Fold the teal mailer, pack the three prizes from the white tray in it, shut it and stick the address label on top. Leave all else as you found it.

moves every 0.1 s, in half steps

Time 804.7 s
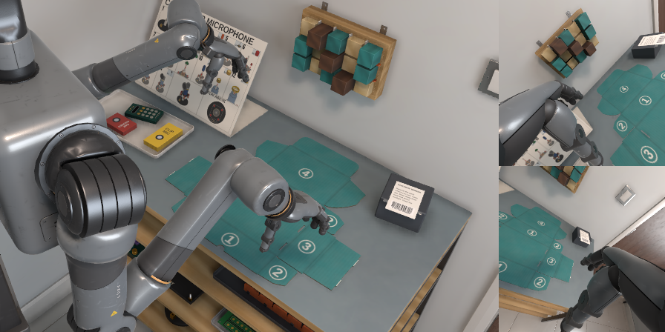C543 R532706423500600499580500561096t517487622i529606624m506607625r482607621e451710374 L498696534500600500421500439096t517513622i529394623m506393625r482393621e400694511

hold
B500500506
B500500521
L499500502 B500500540
R498500503 B500500552
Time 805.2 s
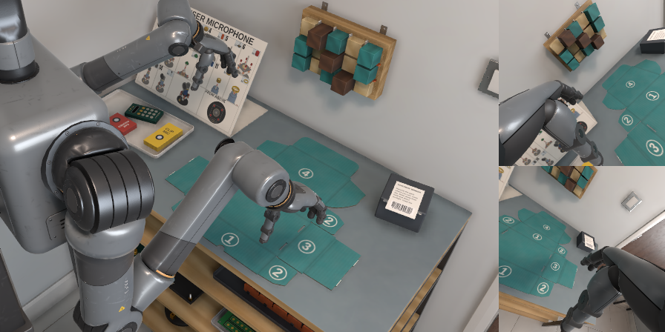C543 R531707432500600500575500566096t517487622i529606624m506607625r482607621e453710376 L488696540500600500425500433096t517513622i529394623m506393625r482393621e395694511

R496498505 L495500504 B500500550
B500500537
B500500517
R505502494 L506498495
hold
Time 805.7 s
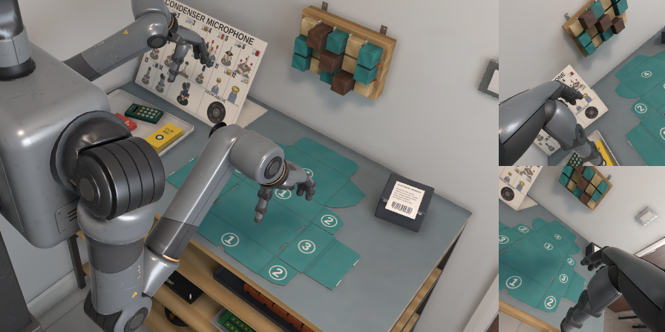C543 R528707443500600499568500573096t517487622i529606623m506607625r482607621e456710381 L476695547501600500432500427096t517513622i529394623m506393625r482393621e383694508

hold
hold
hold
hold
hold
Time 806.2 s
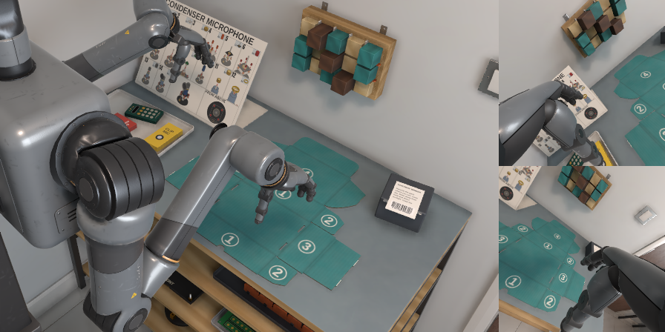C543 R528706443501600499569500573096t517487622i529606623m506607625r482607621e456710381 L476696547500600500432500427096t517513622i529394623m506393625r482393621e384694508

L501500498
hold
hold
R499506502e500508500 L499506502e500508500
R500522500e500522500 L500520500e500522500
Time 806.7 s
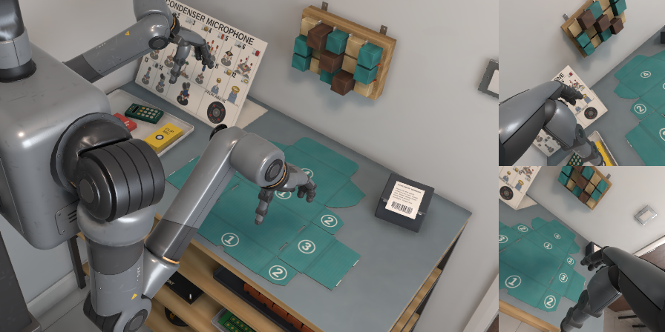C543 R528708443501600499568500573096t517487622i529606623m506607625r482607621e456711381 L476697547501600500432500427096t517513622i529394623m506393625r482393621e384694508

R501538498e498536499 L501536498e500536500
R501548498e495542496 L501550498e497544498
R500552500e494542495 L500554500e495546496
R499548502e497542498 L499548502e498544499
R499542502e500542500 L499542502e500542500
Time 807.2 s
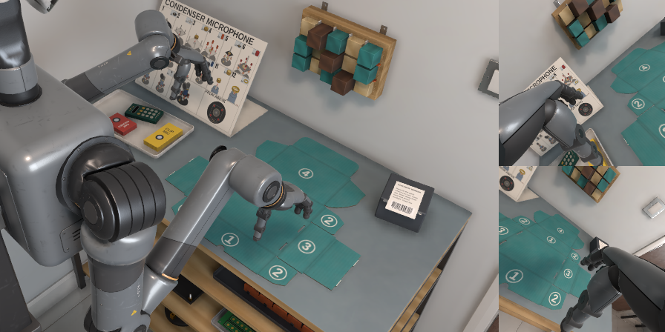C543 R528721443500600499568500573096t517487622i529606623m506607625r482607621e455721380 L476710547500600500432500427096t517513622i529394623m506393625r482393621e383705508

R500540500e500542500 L500540500e500542500
R501542498e500542500 L500542500e500542500
R501540498e502542501 L500540500e500542500
R500534500e505542504 L500534500e502540501
R499522502e510538507 L500522500e505534504
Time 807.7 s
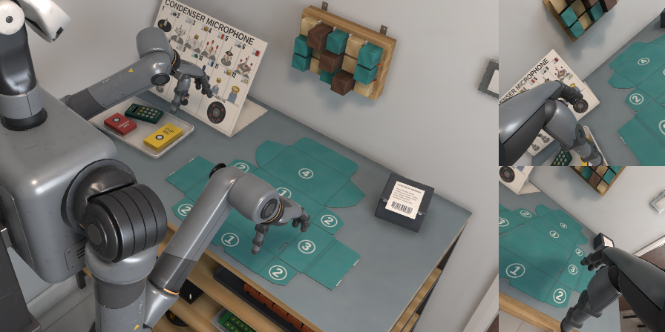C543 R528731443500600499568500573096t517487622i529606623m506607625r482607621e455732380 L476720547501600500432500427096t517513622i529394623m506393625r482393621e383717508

hold
hold
hold
L500502497
hold
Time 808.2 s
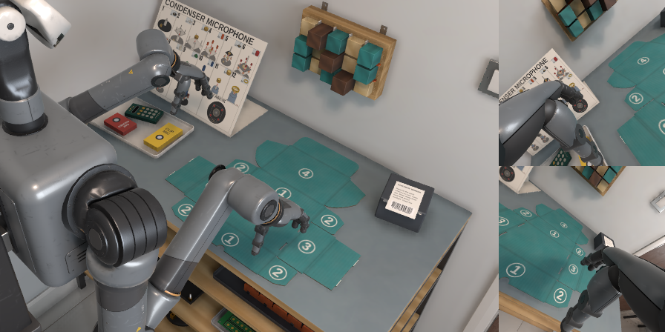C543 R528731443501600499568500573096t517487622i529606623m506607625r482607621e456735381 L476720547500600500432500427096t517513622i529394623m506393625r482393621e384719508

hold
Lm500510501r500504501
Lm500534493r502523500
Li500501500m500555472r505557482
Lm500550457r505560457
Lm500528462r503541450
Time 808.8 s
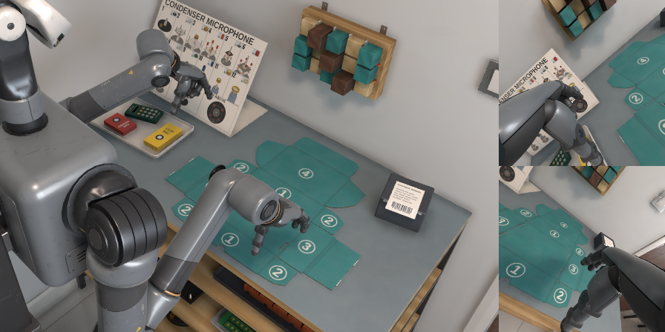C543 R528731443500600499568500573096t517487622i529606623m506607625r482607621e456735381 L476720547500600500432500427075t517513622i529395624m506447600r487447605e384719508

Lm500509479
Lm500503493
Lm500501494r500500494
Lr500499496
Rm500491501r500497501
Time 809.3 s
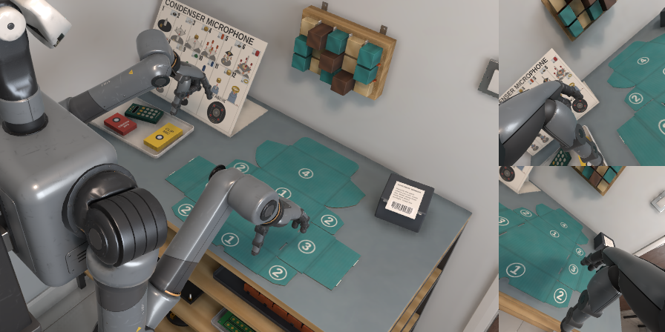C543 R528731443500600499568500573096t517487622i529606623m506607625r482607621e456735381 L476720547500600500432500427071t517513622i529395624m506456576r487461568e384719508

Rm500466493r502477499
Ri500499500m500445472r505443481
Rm500449457r505440456
Rm500471462r503460450
hold
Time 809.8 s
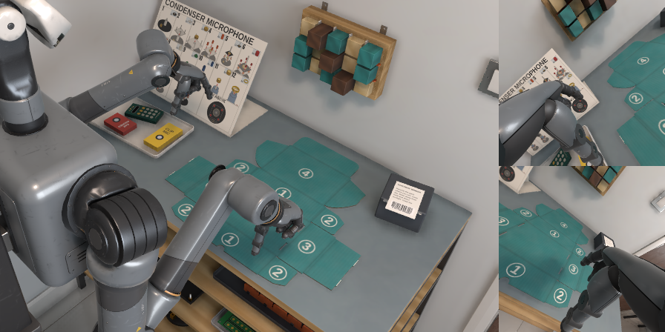C543 R528731443500600499568500573071t517487622i529605624m506546586r487542583e456735381 L476720547500600500432500427071t517513622i529395624m506456575r487460567e384719508

Rm500497492r500498487
Rm500500495r500500494
R510506500500490500500t500504501i499491501m500500496 L500508497500508500500t500496501i499509501
R541524506503462500500t500509502i499486502e559500465 L496530489500534497500t500491502i499514502
R570538510507436500500t500511501i499484497e608494434 L493552480502560494500t500489501i499516497
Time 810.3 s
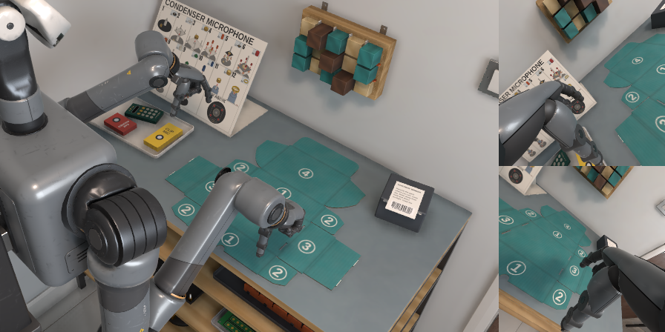C543 R532734443500600500559500581063t517491623i528597625m506544576r487540567e461735378 L476723546501600500424501435063t517509623i528403625m506456575r487460567e381719507

R584542509507424500500t500512500i499487492e619484450 L492562474500570493500t500488500i499513492
R590542508510420500500t500511495i499488486e612478482 L492564474500572493500t500489495i499512486
R589542512510420500500t500513488i499489487e609472505 L490564477500574493500t500487488i499511487
R589544512510420500500t500513485i500496493e615464520 L490566477500574493500t500487485i500504493
R589544512510420500500t500510488i500497497e617452534 L491566478499574492500t500490488i500503497
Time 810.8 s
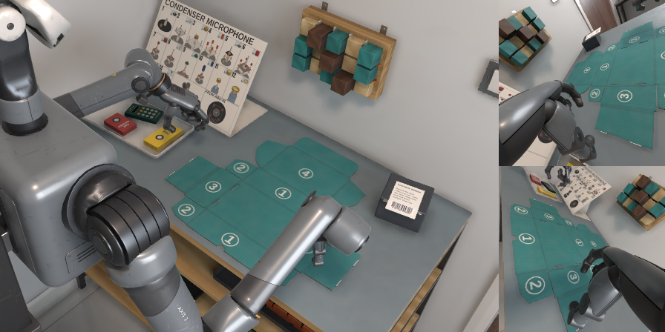C543 R555746446497600505490494599032t517512613i527577610m506544575r487540567e493729374 L474740539507600499400507496032t517488613i527423610m506456575r487460567e368718506

R586542513510422500500t500503500i500496499m500500499r500500499e619440542 L493564477499572492500t500497500i500504499r500500499
R577538511508430499500t500508502i499488496m500500497r500500497e613426540 L493556480500564493500t500492502i499512496m500500497r500500497
R570536510507438498500t500501499i500499500m500500499r500501500e600418551 L493550482499558494500t500499499i500501500m500500501r500499500
R554526506506454499500t501507496i500495499m500500499r500500499e575428550 L495538486498544496500t501493496i500505499m500500499r500500499
R526514499503478500500t500497497i500506502m500500502r500500502 L496520492500522497500t500503497i500494502m500500502r500500502
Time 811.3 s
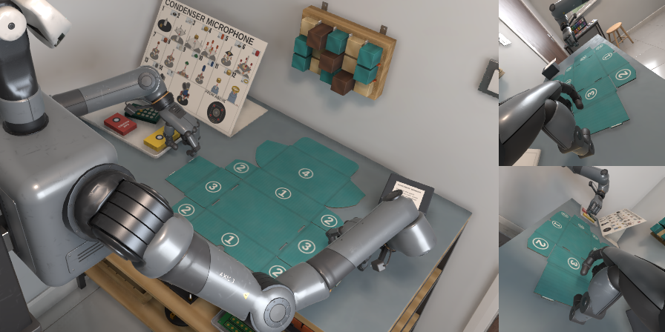C543 R574755449491599509435487575021t517519609i526571608m506544574r487541566e520709386 L472755534510599493414512549022t517481609i526429608m506456574r487459566e370716510

Rt500498499 Lt500502499r500500501
R498500496r500500501 L498496499r500500501
L498498499
hold
hold
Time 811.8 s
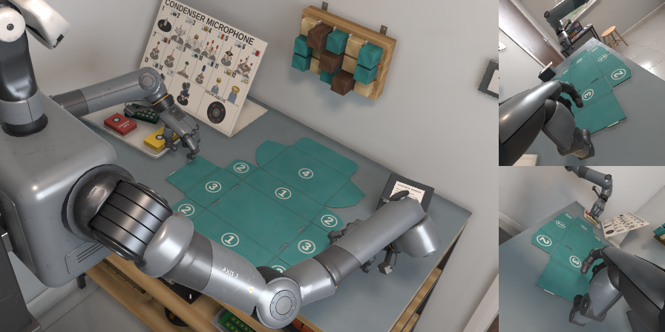C543 R575755448492599509433488573025t517518608i527575609m506544575r487540567e521708387 L472755534511599494415513552025t517482608i527425609m506456575r487460567e370716510

R497534500 L499532502
R493562500 L497562500502502501500
R493562500 L498564499
R496546502 L500546500500500500500
R499532502 L501530498
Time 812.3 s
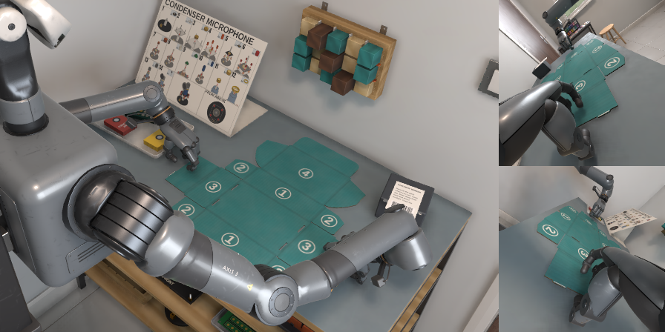C543 R574768449491599509433487573025t517518608i527575609m506544575r487540567e520710389 L472767534510599494416512552025t517482608i527425609m506456575r487460567e371718508

R499520502 L501520498
L502514497
hold
Rt500499501 L504512498
hold
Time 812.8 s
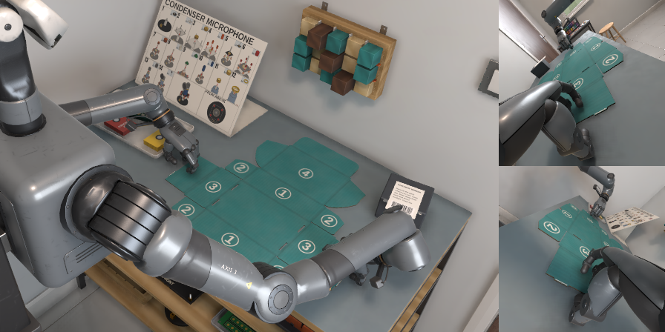C543 R574768449493599509433489574024t518518607i527575609m506544575r487540567e520709390 L472769534510599495415511552025t517482607i527425609m506456575r487460567e372718508

R496514502 Lt500501501
R491512506t499499502 L510510493
R484510511 L517508488
R481508515 L519506485
R481506515 L516504485
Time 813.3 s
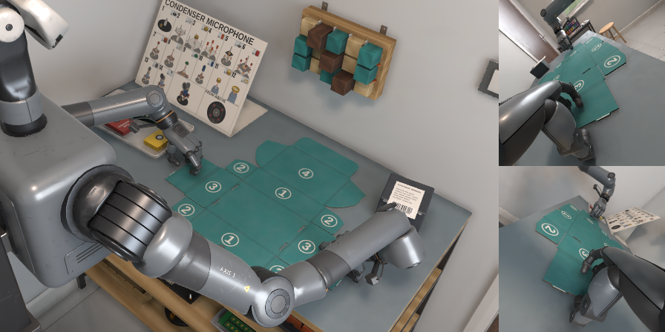C543 R572768451493599509433489574025t517517608i527575609m506544575r487540567e519711389 L474768532510599494415511552026t517483607i527425609m506456575r487460567e373719507

L511504488
Lt500500502
hold
Rt501500501 Lt501500501
R496506502
R495500504 L503500500
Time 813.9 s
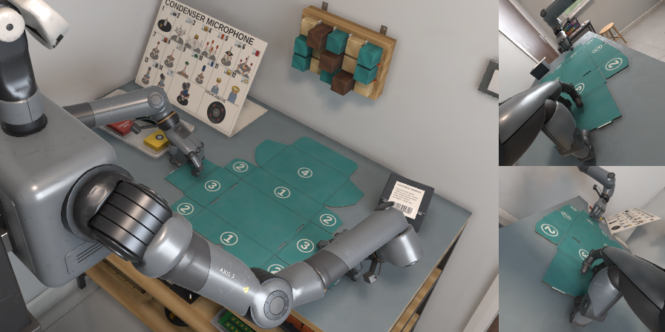C543 R571768451493599509433489574026t517517608i527575609m506544575r487540567e518712389 L475768531510599494416511552026t517483608i527425609m506456575r487460567e373719507

R495494504 L505494496t501499500
R495488504t501501500 L505486496498500499500
R494482501503500502500t501502499 L505480496
R494480501 L505480494498500496500t500497499
R493484500503500502500t501503498 L501484488
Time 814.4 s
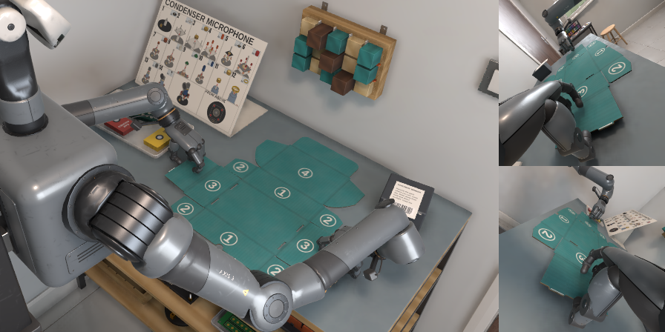C543 R570764451492599510433487573028t517515609i527575609m506544575r487540567e518712388 L476765530511599493416513552028t517485609i527425609m506456575r487460567e373719508

R484490488t501504498 L494490478498500496500
R475496473502500504500 L485492466t501496498
R465498461t501505498 L475494451t501495498
R462496454 L470496444498500499500
R471498468t501506497 L479498459t501494498
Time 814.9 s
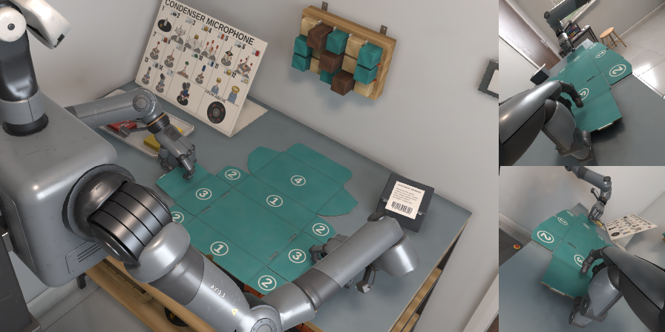C543 R564763442490599511434485573027t517516608i527575609m506544575r487540567e513717378 L469764521512599493416514552028t517485608i527425609m506456575r487460567e365720503

Lt501494498
R495502504 Lt502494497
hold
Lt501494497
Lt501494498
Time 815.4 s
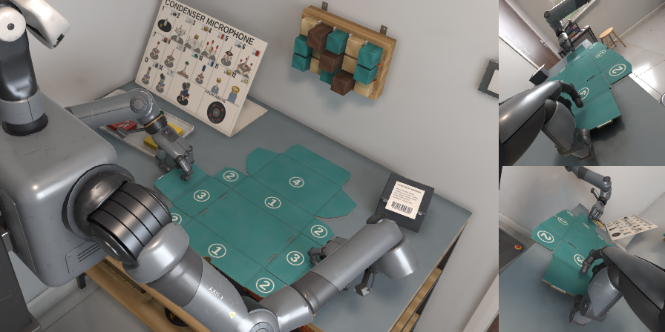C543 R564763441490599511434486573025t517518607i527575609m506544575r487540567e512717376 L469764521512599493416514552025t517482607i527425609m506456575r487460567e363720502

R491492506505500504500 L510488490496500495500
R487478508508500506500 L514474488493502492500
R480470513505500504500 L519468485496502495500t501495498
R477472517495500496500t502503499 L523470480502500504500
R473478519487500490500 L529476475508500513500
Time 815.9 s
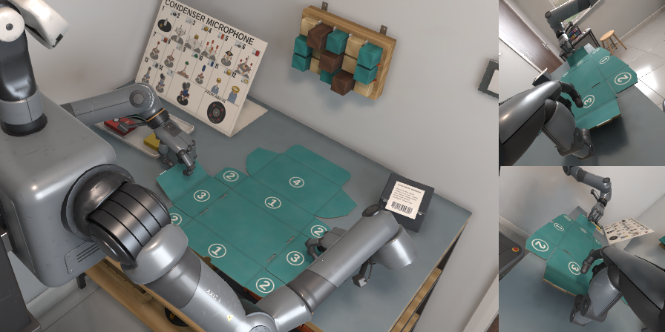C543 R561756444492599511433487573024t517518606i527575609m506544575r487540567e511717375 L471757519512599493416513552025t518482607i527425609m506456575r487460567e364719504

R470484523484500488500t502503500 L533480473511500518500
R468490526481500485500 L536488469513500522500t500496499
R467496527476500482500 L537494468515500526500t500496500
R464500528474502478500t502502501 L537500468515500529500t500497500
R464504528474502478500 L537506471515500529500t500498501
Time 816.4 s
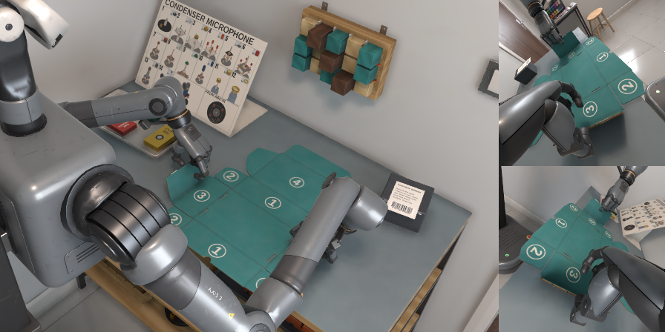C543 R554752449511599490434515574024t517519606i527575609m506544575r487540567e511718374 L479752512488599508416486553023t518480606i527425609m506456575r487460567e377717511

R468508526477500480500 L533510473515500526500
R472512524479500484500t503501502 L527512478515500524500t500499502
R494502508495500496500t500498501 L506510495505500506500t500500502
R521494483516500515500t499498500 L478504519487498480500e449512484
R538494466532500527500t498498500 L456504535477498465500t499501503e409520474
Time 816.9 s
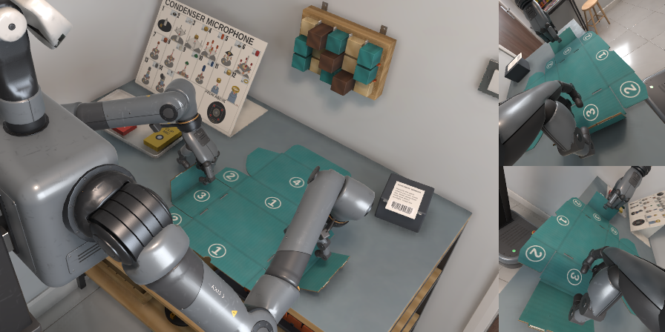C543 R553753450511599487434517573024t518519608i527575609m506544575r487540567e511718375 L480752511485598509417483552023t518480606i527425609m506456575r487460567e384716512

R542502464536500532500 L451512538474500458500
R551512466533500530500 L454518540476500462500t499501503
R555518471526500525500 L462520544480500467500
R543510480516500515500 L473508539t500501500
R522494491503500502500 L486496522498500496500t500501499
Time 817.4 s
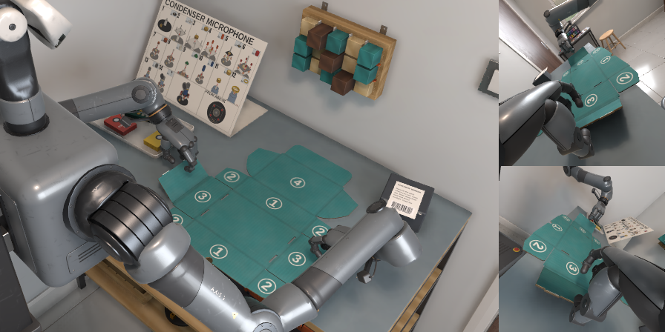C543 R564755443490599511434485573025t517518608i527575609m506544575r487540567e513716375 L471755521511599493416513553025t517482609i527425609m506456575r487460567e365718505

R514482528495500496500 L523484520502500504500t500501498
R516478578 L571480532
R517494613 L608494540
R514518624 L619516538500498500500
R504538606 L602536525
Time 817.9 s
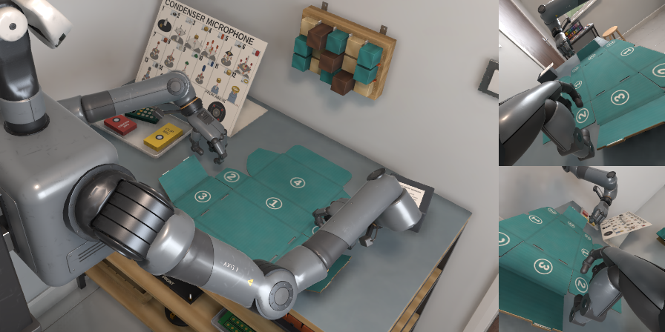C543 R568755467491599508433488573025t517518608i527575609m506544575r487540567e520710392 L493755529509599493416511553026t517483607i527425609m506456575r487460567e385715512

R496548578 L574550511
R492548544 L544550501
R493542522 L522542497
R497528508 L507528498
hold
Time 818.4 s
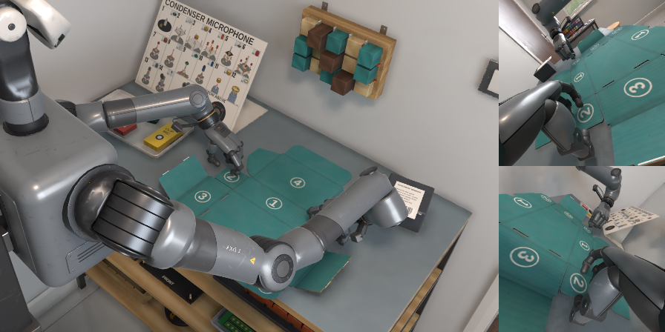C543 R567765475491599509433488574025t517518608i527575609m506544575r487540567e520707404 L502765530509599494416511553026t517483607i527425609m506456575r487460567e398715511

R498502499
hold
hold
hold
R503510500 L501510498
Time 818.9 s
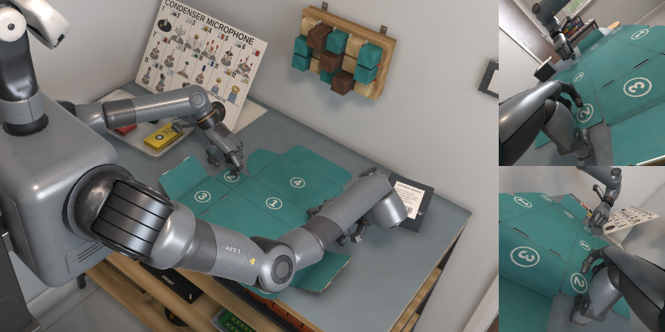C543 R567765475492599509433488574025t517518608i527575609m506544575r487540567e520707404 L502765530510599494416511553026t517483607i527425609m506456575r487460567e398715511

R503518500 L502518497
R501522498 L504522495
R501520498 L504522498
R501512498
L501512498
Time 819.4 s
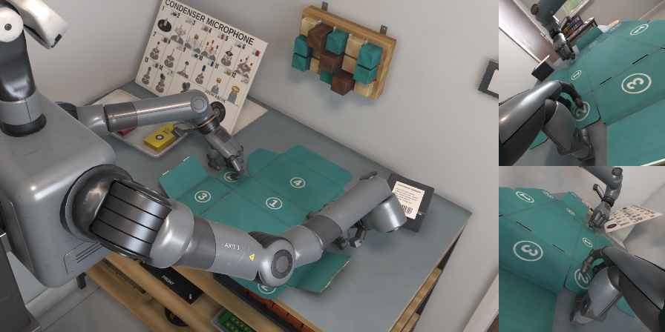C543 R567768475492599509433488573024t517518607i527575609m506544575r487540567e520706406 L502768529510599495416511553026t517482607i527425609m506456575r487460567e399715510

R502510501 Lt500500501
Rt501498501
L502512497
R498508503 L508510493
R494508505 L512506491t500500502
R490506507 L514504488
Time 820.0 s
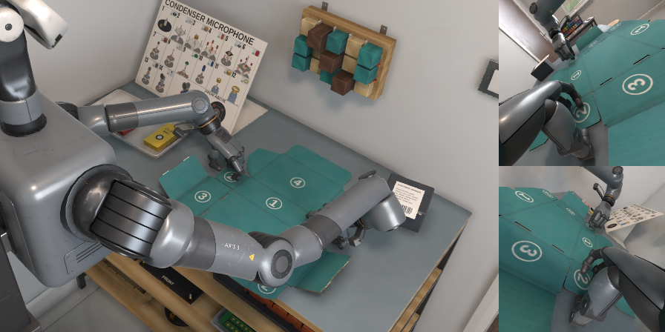C543 R567768475493599508433489574026t517517607i527575609m506544575r487540567e520707406 L503768528509599495416511553025t517482607i527425609m506456575r487460567e400715510

R488504509 L513502490497500498500
R492492507503500502500t500500501 L508492493496500495500
R492480507506500505500 L505478496495500494500
R491462508508500509500 L508462493494500491500
R486450512510502510500t500502499 L512450487492498487500t501497499
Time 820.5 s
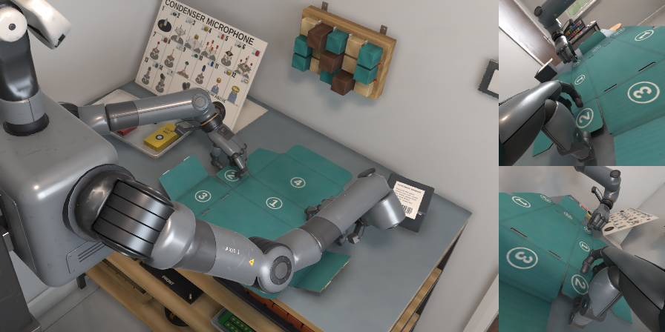C543 R565764477490599511434485573028t517515609i527575609m506544575r487540567e519708404 L505764527513599492416515552029t517485610i527425609m506456575r487460567e399715510

R480448520511510508500t500504499 L523448480492490487500t501496498
R471452528511520508500t500504498 L534450475493480490500t502495497
R464462538507526508500t501505498 L544460468495474494500t502494497
R463478542504530505500t501505499 L550476468497470498500t502494498
R466500542500534503500t501504500 L547500471499466502500
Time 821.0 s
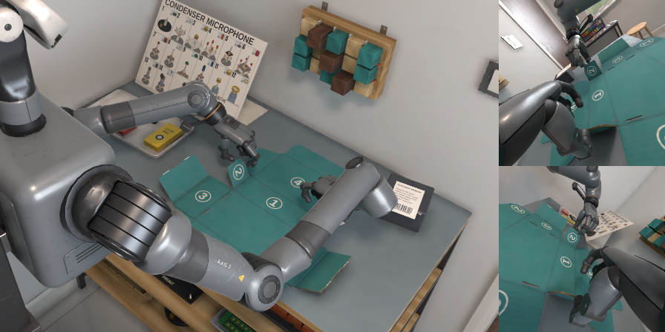C543 R558751484488597520449477583025t517517607i527575609m506544575r487540567e514715398 L513751522521597492409523536024t517481606i527425609m506456575r487460567e399718508

R468518539497536500500 L543520477500462503500
R468532539497538500500 L541534479499462502500t500501501
R474542538500538503500t499497502 L541542483500462500500t499504502
R479540534503538502500t499497501 L539536485501462498500t499503502e516522452
R479532524502538501500t499498501 L528534483501460498500t499503502e515516461
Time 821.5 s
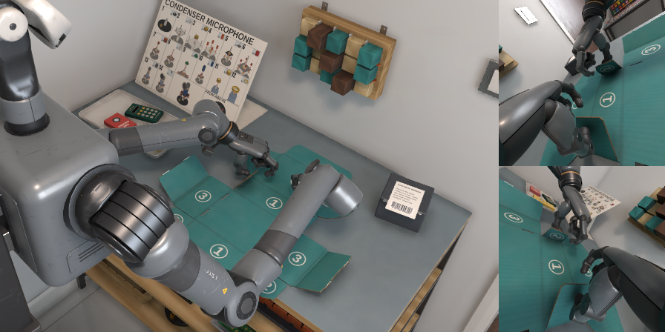C543 R552758494495598521480478595023t518519607i527575609m506544575r487540567e502724396 L524758517521598499402521503024t518481607i527425609m506456575r487460567e404723497

R481534515500538500500t499498501 L518534486501460498500e511512466
R488534513501538498500 L514536491501462498500t500502501e510512470
R497530510501532498500t500498500 L512530497501470498500e507508480
R501520506500522500500 L508522499501478498500e503502492
R502510501500516500500t501499500e492504491 L503512500500484500500t500501500e501500498
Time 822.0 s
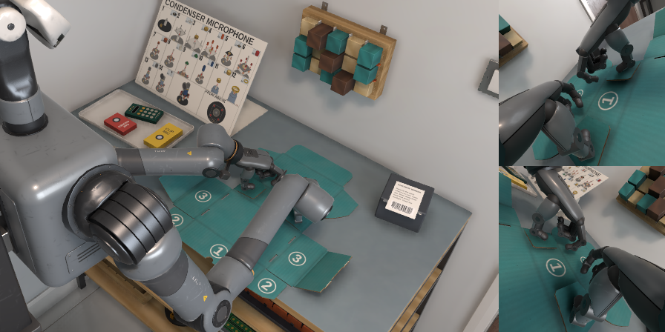C543 R549765497502597522508478597025t517517608i527575609m506544575r487540567e491730396 L528764515521597506406522474026t517483608i527425609m506456575r487460567e406725491

R501504498e506500485 L499508502e499500504
R508486493500492500500 L495490504500508500500t501501500e489494524
R512466487500476500500t501499500 L487468508500524500500
R517454481500468500500 L478454516501532498500t501501500
R521454476500466500500 L467454520500532500500
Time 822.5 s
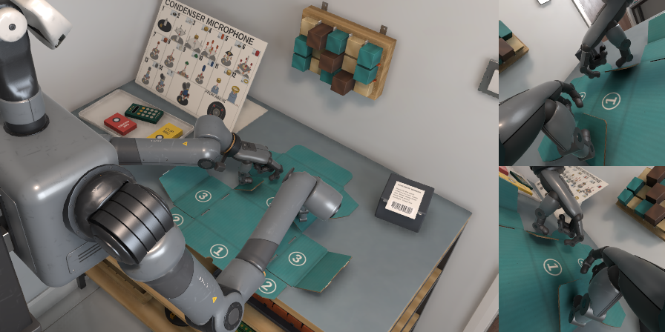C543 R552760494499598522498478598026t518517608i527575609m506544575r487540567e499727392 L525759517522598504404522485026t517483608i527425609m506456575r487460567e402722500

R530464467497464498500t500501500 L459462524499534504500t501500500
R537476461494464498500 L454472528500538507500t500499500
R538474456491464498500 L451470528498538509500
R530464447491464498500 L443464519498538509500
R505468431494466498500 L432466486500534507500t499500500
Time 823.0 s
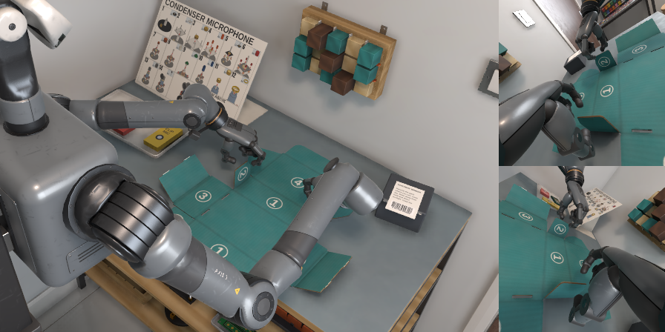C543 R560751483495599516466484592025t518518608i527575609m506544575r487540567e513717391 L512751523516599498403516517026t518483608i527425609m506456575r487460567e392711516

R477478412496470499500 L421474452501532506500
R453486396497474500500 L409484431500528503500
R438494390497476500500 L401492422500526503500
R432508388497476500500 L400504417499524504500
R432518391497476500500 L404516415499524504500
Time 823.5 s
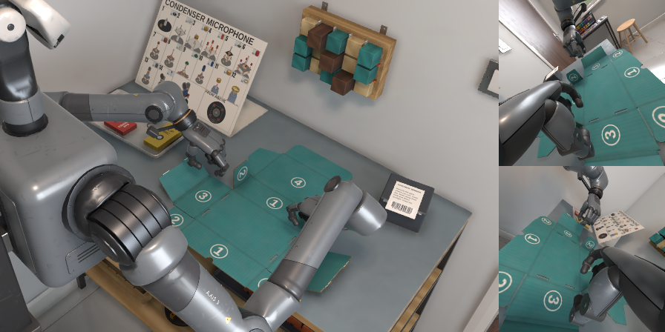C543 R548748456493599512443486581025t518518608i527575609m506544575r487540567e507719371 L488748506512599495409513540026t517482608i527425609m506456575r487460567e372709517

R437530397497480500500 L410530417499522504500
R442544408497484500500e442508431 L420542424499518502500
R455564431497490500500 L439562441499512502500
R470576454 L460576460499506502500
R486554479 L481552483
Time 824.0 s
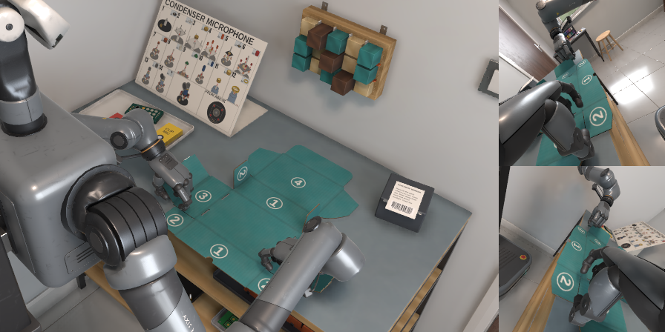C543 R534761435492599509433488574025t518518608i527575609m506544575r487540567e494721354 L469761489510599494416512552026t517482608i527425609m506456575r487460567e356710510

hold
R500502500 L500502500
hold
hold
hold
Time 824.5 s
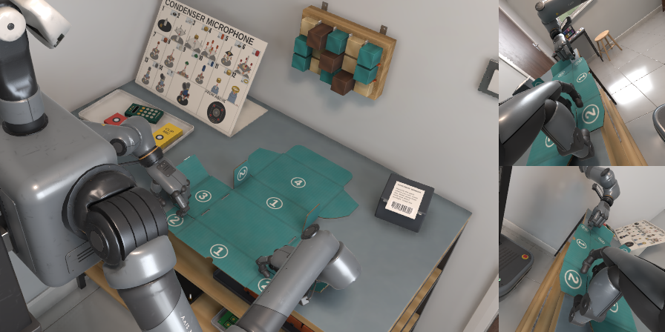C543 R534764434492599509434488574025t518518608i527575609m506544575r487540567e493722354 L469764488510599494416512552026t517482608i527425609m506456575r487460567e356711509

R500510500 L502512501
R499522502 L502522501
R499528502 L502526501
R500524503 L502524501
R502514501 L502516501
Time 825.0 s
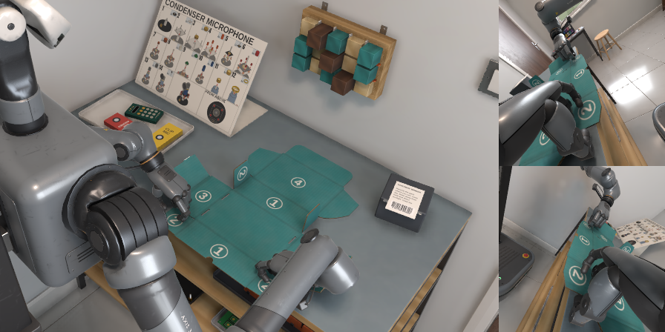C543 R534768434492599509434488574025t518518607i527575609m506544575r487540567e492722355 L469768489510599494416512552026t517483607i527425609m506456575r487460567e357712508

hold
Rt499499501
hold
hold
Re514484485
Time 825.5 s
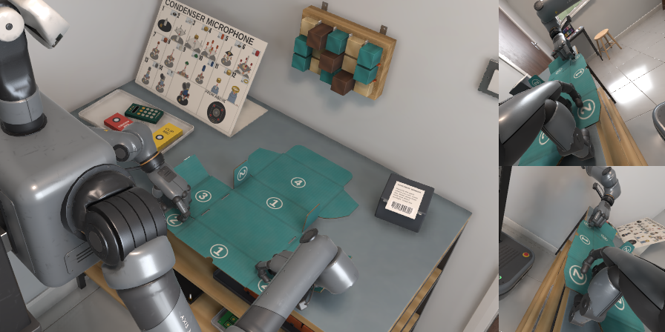C543 R534769434493599508434489574025t518518607i527575609m506544575r487540567e492722355 L469768489510599494416511552025t517482607i527425609m506456575r487460567e357712508

Rt499499502e533464467
Re542454464
R499508502t498499502e543450467 Lt500501502
Re543448473
Re543446477
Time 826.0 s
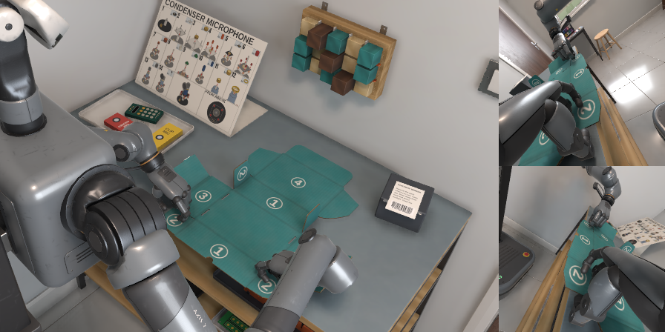C543 R534768434493599508433489574025t518518607i527575609m506544575r487540567e503710346 L469768489510599494416511552026t517483607i527425609m506456575r487460567e357712508

Re541446483
R498508503 L504508498
R492508507 L509506494
R490506510 L512506491t500500501
R489506512 L512506491
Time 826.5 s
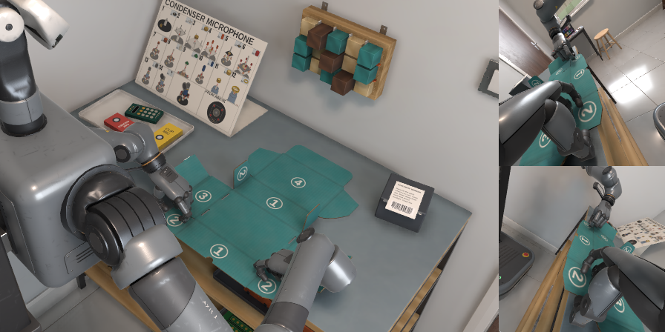C543 R533768435493599508434489574026t517517608i527575609m506544575r487540567e508703344 L470768488510599494416511552026t517483608i527425609m506456575r487460567e358713508

R491498508505500504500 L508496493497500498500
R492484504505500506500 L504482495496500495500t500499500
R491468506508500509500t500501500 L506466495494500491500
R488454509510500510500t501502499 L510454490493500490500t500497499
R479450517511506508500 L518448483492494487500
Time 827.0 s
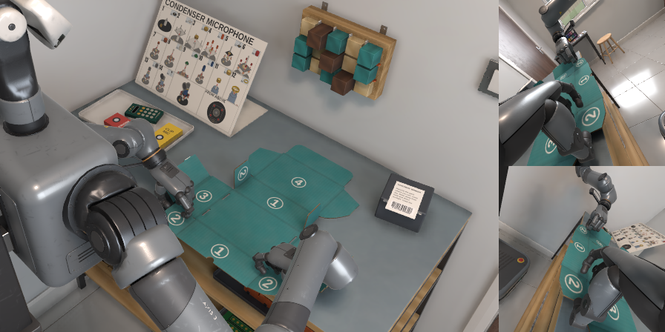C543 R531762437488598513434483573029t516514610i527575609m506544575r487540567e508702343 L472762487514599491416517552029t517486609i527425609m506456575r487460567e357712509

R473450525511518508500t502505498 L530448477494482488500t501495498
R466458535508526509500 L541458473494474491500
R460470540504528505500t502507498 L546470470496472495500t502493498
R461492541500532503500t502506499 L547494471498468499500
R467514540498536503500 L547514475500462503500
